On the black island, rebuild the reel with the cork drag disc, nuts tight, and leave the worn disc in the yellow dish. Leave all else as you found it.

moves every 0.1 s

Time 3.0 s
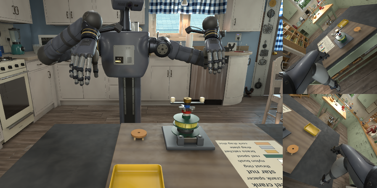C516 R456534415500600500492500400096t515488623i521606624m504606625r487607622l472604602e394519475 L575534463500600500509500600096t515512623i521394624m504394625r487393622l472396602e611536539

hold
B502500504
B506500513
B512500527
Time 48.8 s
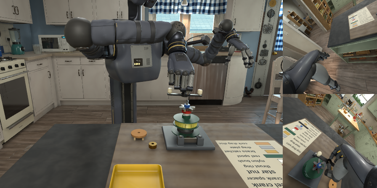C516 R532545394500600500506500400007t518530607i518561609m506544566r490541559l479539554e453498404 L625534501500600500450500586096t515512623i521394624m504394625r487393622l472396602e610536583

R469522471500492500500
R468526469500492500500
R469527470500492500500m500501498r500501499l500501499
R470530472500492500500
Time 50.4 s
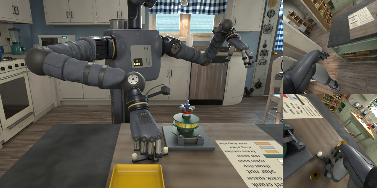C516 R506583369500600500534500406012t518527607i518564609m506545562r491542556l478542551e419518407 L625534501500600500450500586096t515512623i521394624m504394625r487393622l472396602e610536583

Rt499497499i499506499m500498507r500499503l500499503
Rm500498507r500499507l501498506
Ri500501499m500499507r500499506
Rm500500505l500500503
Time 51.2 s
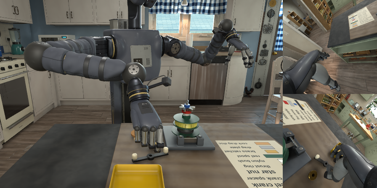C516 R508574370500600500534500406016t517525606i517569607m506544574r490540565l478540559e419515407 L625534500500600500450500586096t515512623i521394624m504394625r487393622l472396602e610536583

R522459521501499498500l500499501
R528462527501499498500
R531466530501499499500
R533470532501499499500e530484494
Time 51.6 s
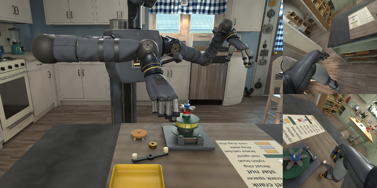C516 R520557382503600501535500406016t517525606i517569607m506543574r490540566l478539560e427509405 L625534501500600500450500586096t515512623i521394624m504394625r487393622l472396602e611536583

R534473533501499498500e531484495
R535476534e534487496
R532481531501499499500e534489498
R524489522501499499500e523493499
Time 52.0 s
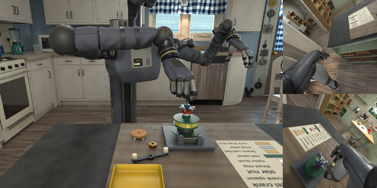C516 R535548396505600502537500407016t517525606i517569607m506543574r490540566l478539560e442503403 L625534501500600500450500586096t515512623i521394624m504394625r487393622l472396602e610536583

R514495513501499498500
R507499507
R503500503
R501500501
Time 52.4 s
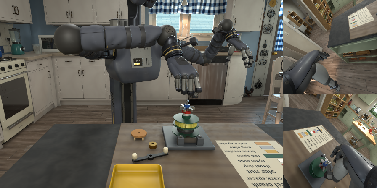C516 R538547399507600503537500407016t517525606i517569607m506543574r490540566l478539560e446502403 L625534500500600500450500586096t515512623i521394624m504394625r487393622l472396602e610536583

hold
hold
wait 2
R500508500
R500516500
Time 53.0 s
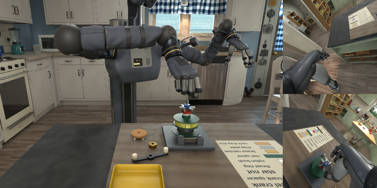C516 R538549399507600503537500407016t517525606i517569607m506543574r490540566l478539560e446503403 L625534501500600500450500586096t515512623i521394624m504394625r487393622l472396602e610536583

R500518500
R499515500499500500500t501504500i501496500
R499509500t501505500i501495500
R500504500
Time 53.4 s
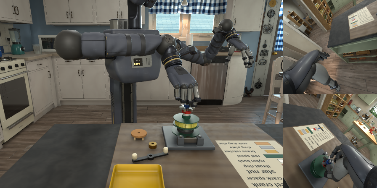C516 R538555399506600502537500407012t517528606i518566608m506543574r490540566l478539560e446506403 L625534500500600500450500586096t515512623i521394624m504394625r487393622l472396602e610536583

Ri500495500
Rt500501500i500495500
R500499500t500502500i500495500
R500498500t500503500i501495500
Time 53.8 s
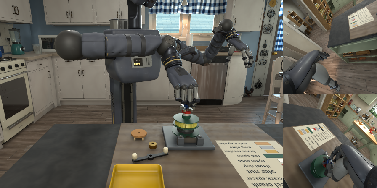C516 R538555399506600502537500407006t518531606i518560608m506543574r490540566l478539560e446506403 L625534501500600500450500586096t515512623i521394624m504394625r487393622l472396602e610536583

Rt500501500i500499500
Rt500501498i500498498m500500499
Rt501504497i501496497m500500497r500500498l501501498
Rt500505497i501494497r500500497
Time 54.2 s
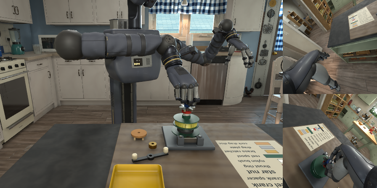C516 R538555399506600502537500407006t518531606i518560608m506543573r490540565l478539559e446506403 L625534501500600500450500586096t515512623i521394624m504394625r487393622l472396602e610536583

R500499500m500500497l501501497
R500491500t499506498i501492497m500500497r500500497
R500482500m500500497r500500497l500500498
R499474501m500500497r500500497l500500498e500484502
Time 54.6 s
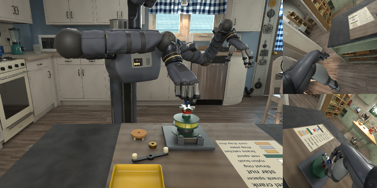C516 R538551399507600502537500407006t518531607i518560609m506543569r490540561l479540556e446505403 L625534500500600500450500586096t515512623i521394624m504394625r487393622l472396602e610536583

R497472500
R487485495500499500500m500500497r500500497l500501498
R475503489500497500500
R465516484501497500500t500506496m500500497r500501498l500501498
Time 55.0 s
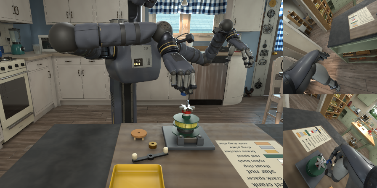C516 R532545397506600502539500408006t518531607i518560609m506543566r491540558l479541553e439502403 L625534501500600500450500586096t515512623i521394624m504394625r487393622l472396602e611536583

R459523482501497500500
R458527482500497500500m500501498r499501499l500501498e452513509
R459529483500497500500
R460530484500497500500
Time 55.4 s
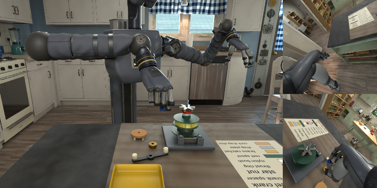C516 R514556389506600503543500410006t518532607i518560609m506544563r490541557l478542551e419508407 L625534501500600500450500586096t515512623i521394624m504394625r487393622l472396602e611536583

R462534485500497500500m500501499r500501499
R466538485500497500500
R471540487500497500500
R481539492500497500500
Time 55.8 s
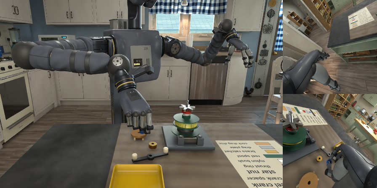C516 R499573383506600504547500412006t518532607i518560609m506545562r490542556l478542551e404515414 L625534501500600500450500586096t515512623i521394624m504394625r487393622l472396602e611536583

R490534496e494508504
R496522498499499500500
R500510500t500504498i501494497r500501500
R500503501500500500500t500501499i500498499
